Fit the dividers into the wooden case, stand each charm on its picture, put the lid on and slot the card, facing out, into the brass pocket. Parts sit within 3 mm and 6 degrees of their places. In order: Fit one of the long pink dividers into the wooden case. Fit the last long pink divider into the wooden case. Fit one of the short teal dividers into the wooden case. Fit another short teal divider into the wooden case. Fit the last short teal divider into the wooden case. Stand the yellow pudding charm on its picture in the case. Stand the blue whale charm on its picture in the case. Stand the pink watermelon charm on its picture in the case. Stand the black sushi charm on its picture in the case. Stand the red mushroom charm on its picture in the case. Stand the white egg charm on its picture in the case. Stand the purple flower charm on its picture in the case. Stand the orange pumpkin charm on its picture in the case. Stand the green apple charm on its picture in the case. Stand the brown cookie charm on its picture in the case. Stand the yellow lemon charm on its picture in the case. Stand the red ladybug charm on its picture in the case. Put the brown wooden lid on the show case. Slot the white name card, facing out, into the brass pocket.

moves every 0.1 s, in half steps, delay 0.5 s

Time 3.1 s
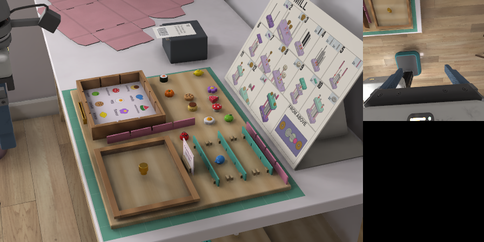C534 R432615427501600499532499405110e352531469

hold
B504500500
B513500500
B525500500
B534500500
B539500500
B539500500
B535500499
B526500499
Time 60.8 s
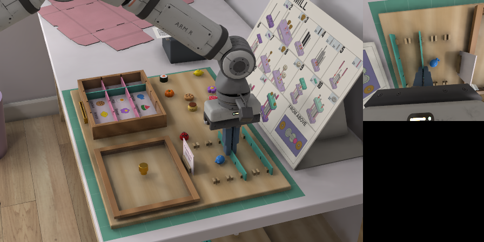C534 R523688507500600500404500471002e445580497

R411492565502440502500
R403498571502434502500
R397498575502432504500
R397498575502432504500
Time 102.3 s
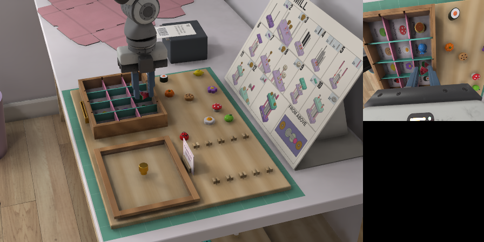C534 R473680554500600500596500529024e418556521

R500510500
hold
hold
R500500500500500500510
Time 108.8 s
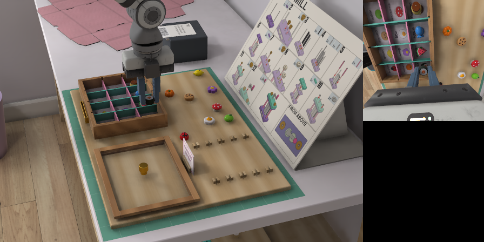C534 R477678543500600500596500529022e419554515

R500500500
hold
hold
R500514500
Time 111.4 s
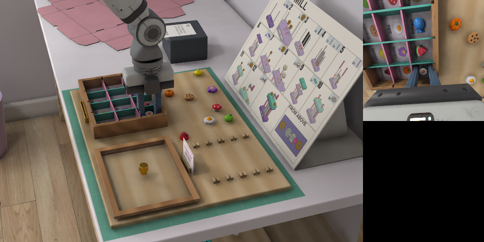C534 R477687542500600500596500529026e423558516

R572502519
R594502525
R606500527
R606500529
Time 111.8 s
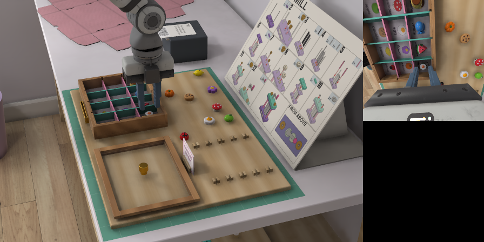C534 R477680542500600500596500529026e419554514

R600502527
R590506525
R566516517
R538524510
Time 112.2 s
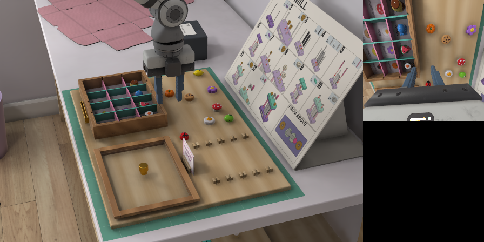C534 R492678546500600500596500529037e426561516

R516520504
R504512502
R500506500
hold
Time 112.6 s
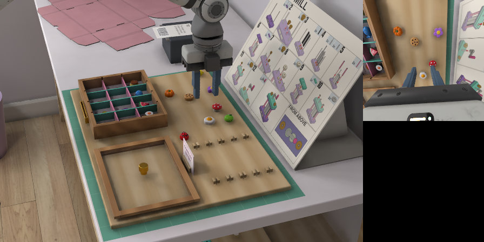C534 R513678552499600500596501529037e438577519

hold
hold
R498512498
R498524498500498500500
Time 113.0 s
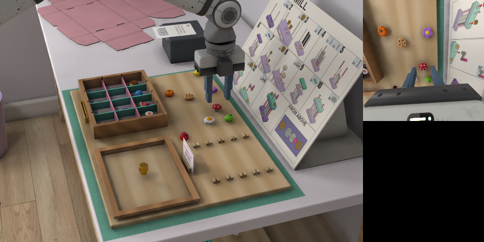C534 R519682553500600500596500528037e442584520

R500528498
R500522500
R500514500
R500508500
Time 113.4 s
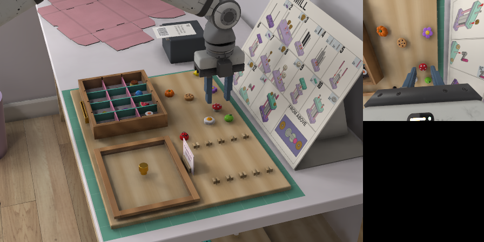C534 R519683553500600500596500528037e442584520

R500504500
hold
R498500500500500500482
hold
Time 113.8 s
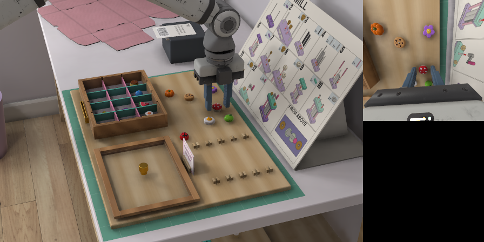C534 R519688553500600500596500529037e443587521

R500500500
hold
hold
hold
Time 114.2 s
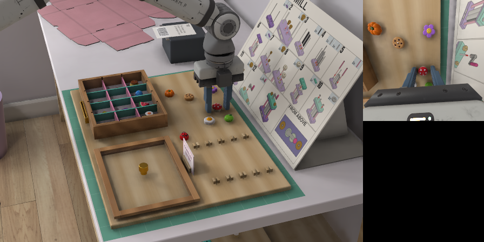C534 R519689553500600500596500529037e443588521

hold
hold
R498484500
R494466502
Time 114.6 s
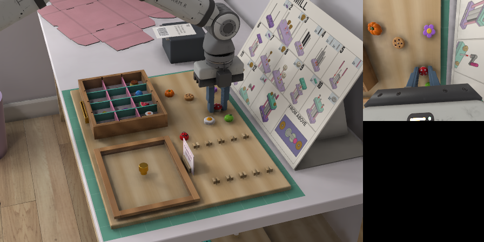C534 R519690553500600500596500529023e443588521

R478446508
R456438515
R428454525
R406480533
R396496537
R392498537
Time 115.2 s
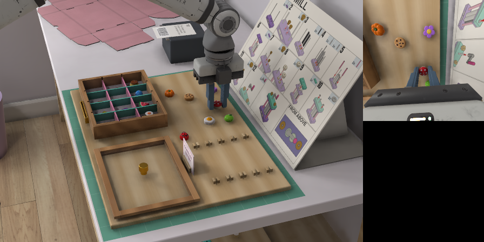C534 R518686553500600500596500529023e442585521

R392498537
R391500539
R392500539
R394500537
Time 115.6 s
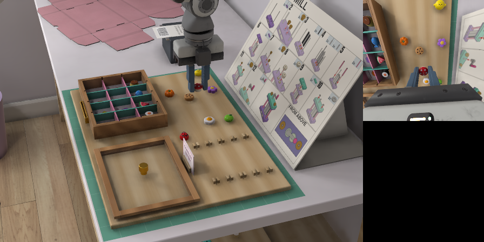C534 R504677558501600500596500529023e432571522

R400498535
R410500531
R436502523
R462506514
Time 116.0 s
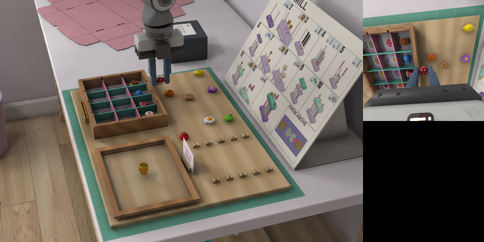C534 R480677566500600500596500529023e420560526

R484508506
R496510500
R500510500
R502506500
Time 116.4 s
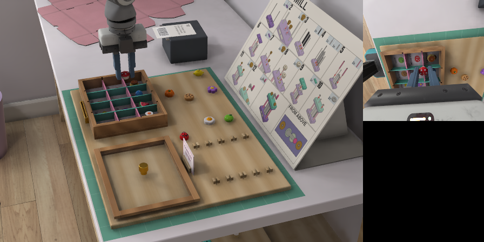C534 R458677573500600500596500529023e409554530

R502502500
R500502498
hold
hold
